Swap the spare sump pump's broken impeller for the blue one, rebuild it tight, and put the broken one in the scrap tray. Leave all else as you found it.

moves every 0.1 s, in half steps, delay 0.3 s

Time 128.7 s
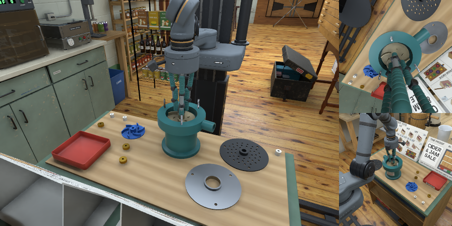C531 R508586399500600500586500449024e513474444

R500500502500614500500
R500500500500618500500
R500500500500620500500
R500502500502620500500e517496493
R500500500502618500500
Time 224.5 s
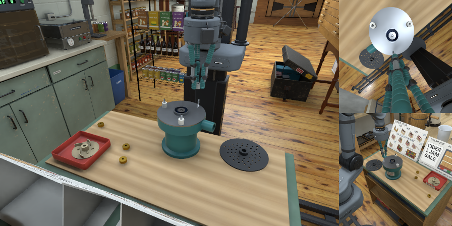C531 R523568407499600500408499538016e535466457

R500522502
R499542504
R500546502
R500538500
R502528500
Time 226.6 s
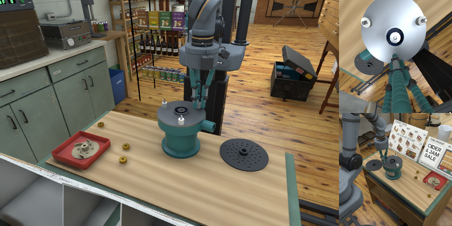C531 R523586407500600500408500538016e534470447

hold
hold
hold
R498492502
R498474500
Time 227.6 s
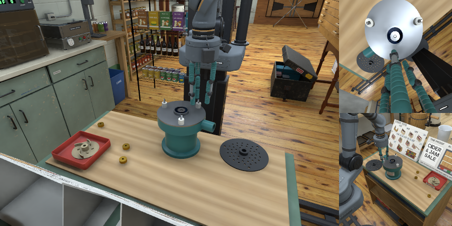C531 R524581406500600500408500538041e535468450

R605526445
R593554453
R576578460
R558598468
R550608472498500498500
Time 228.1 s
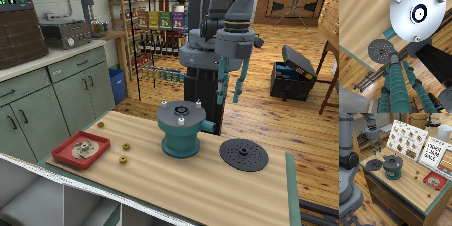C531 R546576395499600500408499538041e545470446

R543606477
R536596482
R524578488
R511556494
R502534498
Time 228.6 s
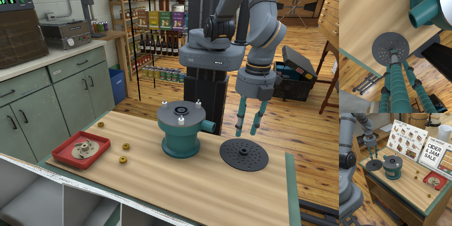C531 R559600388499600501408499538041e556482426

R500514500
hold
hold
hold
R500522500
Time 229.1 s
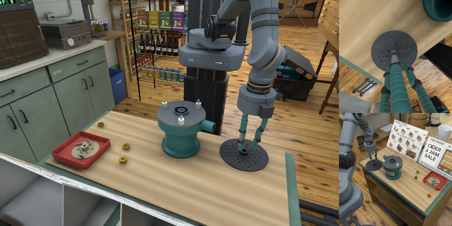C531 R563613386500600500408500538041e559491419

R500540500
R500540500
R500526498
R500512500
R500504500
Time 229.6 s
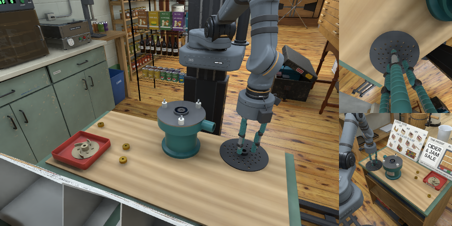C531 R563619386500600500408500538041e559493417

hold
hold
hold
R500500500500500500480
hold
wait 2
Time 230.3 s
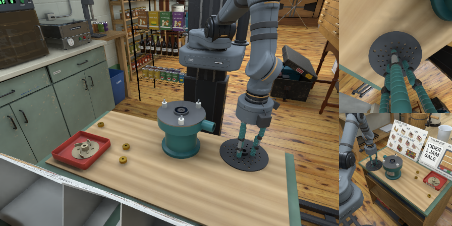C531 R563621386500600500408500538041e559496415

hold
hold
hold
R500500500500500500490
R500498500
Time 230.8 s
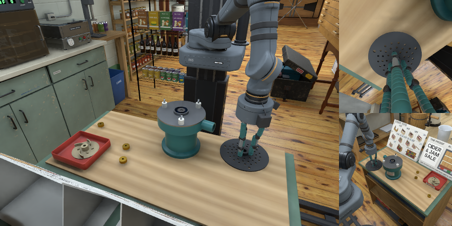C531 R563621386500600500408500538028e559496415

R500488500
R500472502
R498444502
R496416501
R491394503
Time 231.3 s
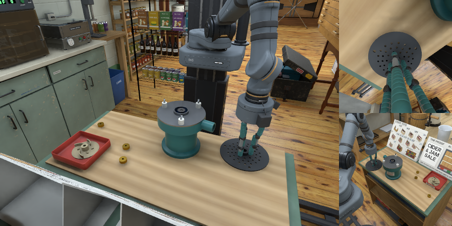C531 R563620386500600500408500538027e559495415

R485382505
R477376506
R468378507e478452565
R447394511
R424414519
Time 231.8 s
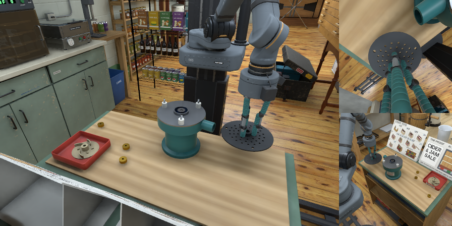C531 R562600386500600499407500538027e556481428

R397448523
R380476526
R375494529
R377500529
R386502527
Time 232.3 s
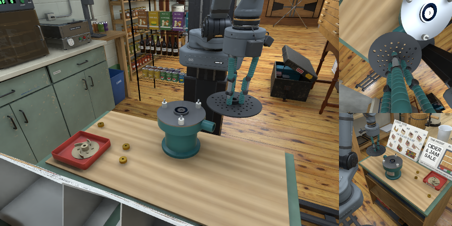C531 R544572390500600499407500538027e546471443

R402502524
R432508515
R462514508
R483512503
hold
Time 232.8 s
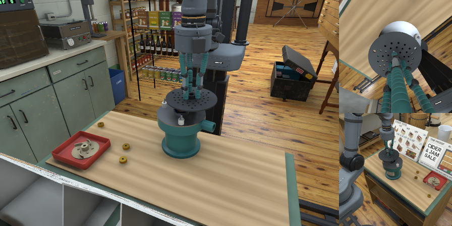C531 R513571398501600500408501538027e529469447

hold
hold
R500512500
R500524500
R500526500
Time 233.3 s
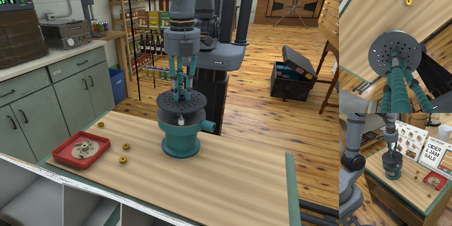C531 R508573399500600500408500538027e526470447

R500516498
R500508500
hold
hold
R500498500
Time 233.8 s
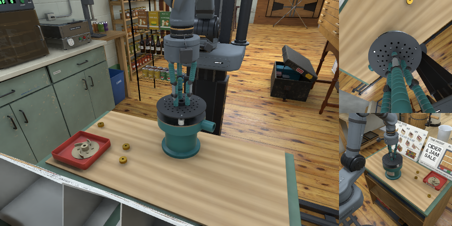C531 R508578399500600500408500538027e525471444

R500500500
R500508500
R500516500
R500512500
hold
hold
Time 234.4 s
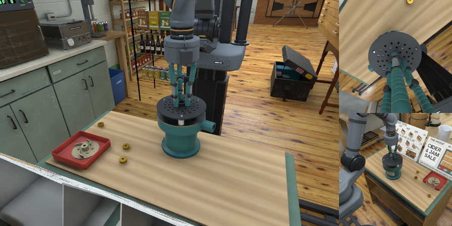C531 R508579399500600500408500538027e525471444

R500504500500500500513
hold
hold
hold
hold
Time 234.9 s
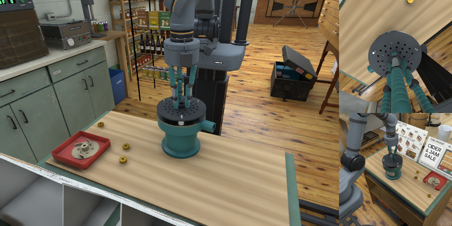C531 R508581399500600500408500538029e525472443

hold
R500492498
R500472498
R485460505500506500500
R458458517500518500500
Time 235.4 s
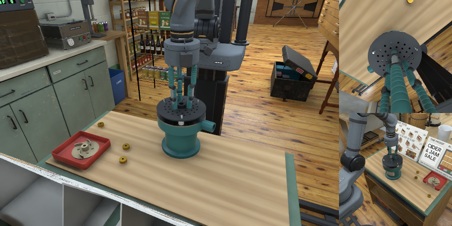C531 R508581399500600500408500538040e525472443

R424470529500528500500
R398486539500530500500
R385500545500530500500
R380508546500530500500
R383518544500530500500
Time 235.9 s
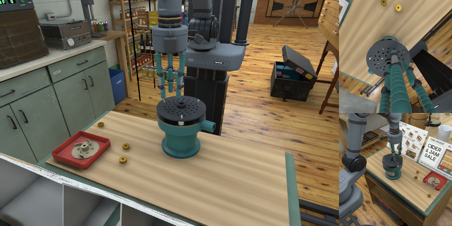C531 R500572402500600500413500549040e522470449

R385532543500530500500
R389548542500530500500
R395562541500530502500
R402570540500530502500
R404572538500530502500
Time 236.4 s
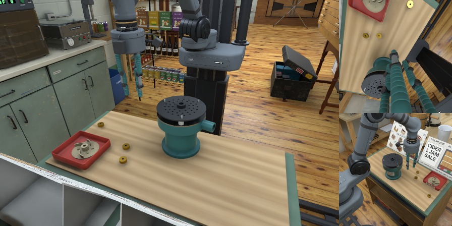C531 R465577415501600500432501573040e503472451

R402574536500530502500
R402576536500530502500
R409574535499530504500
R422572529499530504500
R446564519499530504500
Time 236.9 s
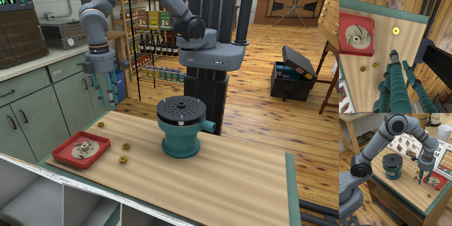C531 R439596426502600500455500589040e479484450

R474552508500530502500
R492534501500524502500
hold
hold
hold
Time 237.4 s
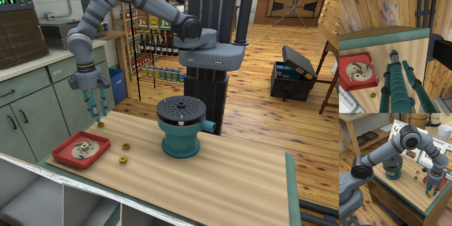C531 R424613432501600501481500598040e463499451

hold
R502516498500500502497
R502532498
R502534500
R500528500
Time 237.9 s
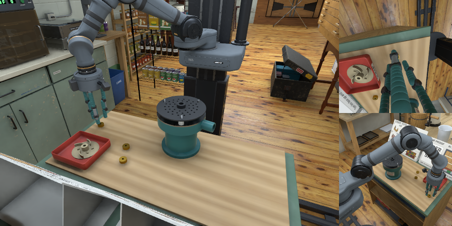C531 R424614432500600500484500599040e462500451

R500520500
R500512500
R500506500
hold
R500500500
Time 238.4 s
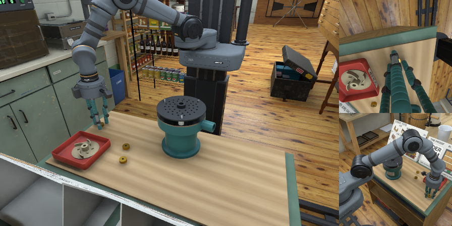C531 R424622432500600500484500599037e460504449

hold
R500500500500500500480
hold
hold
hold
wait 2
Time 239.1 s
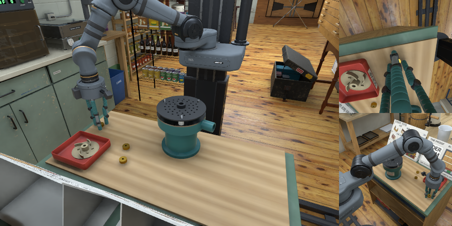C531 R424622432500600500484500599034e460505449

hold
hold
R500498500500500500490
R500488500
R500474500500492500500
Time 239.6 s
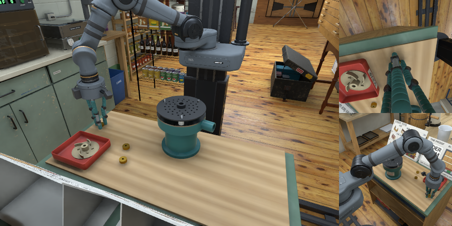C531 R424622432500600500484500599024e460505449

R502448498500456500500
R509426495500416500500
R534414490500396498500
R560414482500392498500
R578420473502392498500
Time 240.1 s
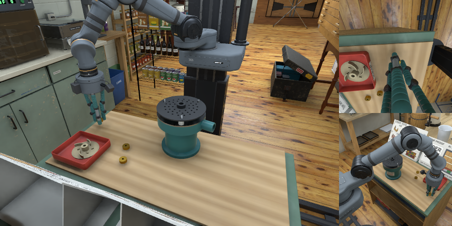C531 R424614431499600500462500593024e462500450

R588426471502392498500
R589430469502392498500
R588430471500392498500
R590430471502392498500
R591430469502390498500
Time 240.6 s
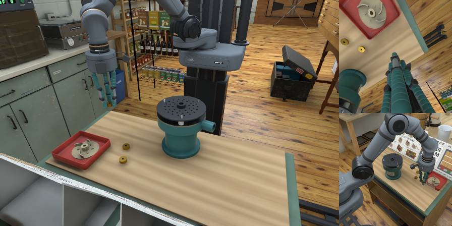C531 R442592425499600500402499518024e478482452

R591432469502392498500e569472514
R593438469500392498500e564478515
R599450467500392498500
R604462465502392498500
R595480466502392498500
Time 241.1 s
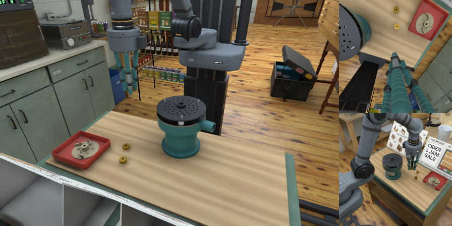C531 R466574417499600499433499426024e498471457

R584494470500392498500
R561504478500392498500
R537506488500400498500
R517506495500436498500
hold
